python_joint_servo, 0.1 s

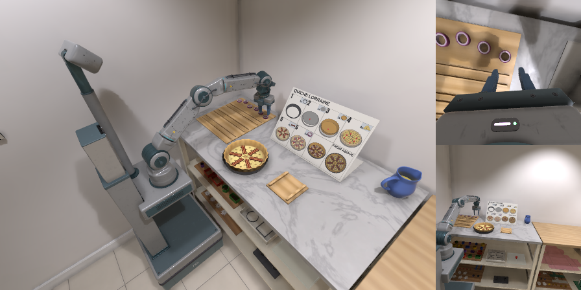R joints 0 49 -22 50 21 77 -31, 740 -96 72, 13 3 -99, 24 -97 0, 44. Torso joints 377. Base. Camera -109 -882 820, 40 64 -65, 80 -60 -10
arm.servo_j([-0.007, 0.858, -0.392, 0.875, 0.364, 1.336, -0.546])
arm.gripper.move(0.044)
torso.move(0.377)
base.move(0.000, 0.000, 0.000)

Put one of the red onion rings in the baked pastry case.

arm.servo_j([-0.006, 0.926, -0.391, 0.750, 0.376, 1.375, -0.463])
